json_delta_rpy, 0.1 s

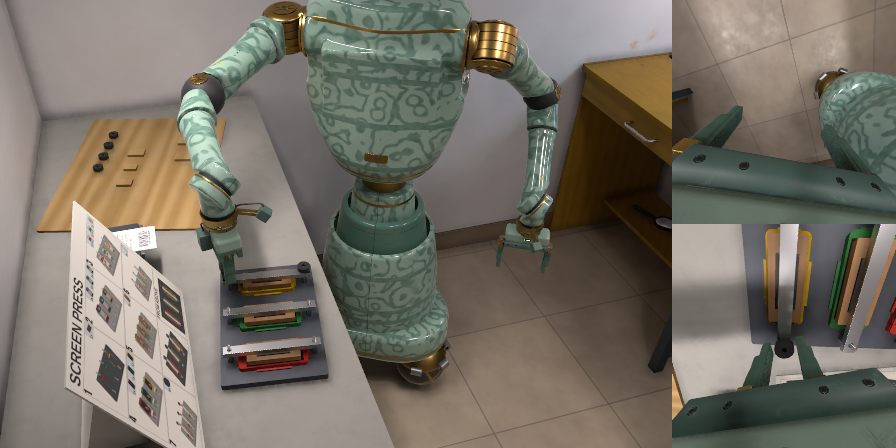R 641 -208 862, 0 0 -100, 80 60 0, 33. L 83 406 528, 1 0 -100, 0 -100 0, 110. Base. Camera 1544 232 1744, -77 -19 -61, -23 97 0

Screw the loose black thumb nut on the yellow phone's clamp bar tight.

{"right": {"position": {"x": -0.2, "y": -0.5, "z": 0.2}, "rotation": {"roll": 0.2, "pitch": 0.0, "yaw": 11.4}}}
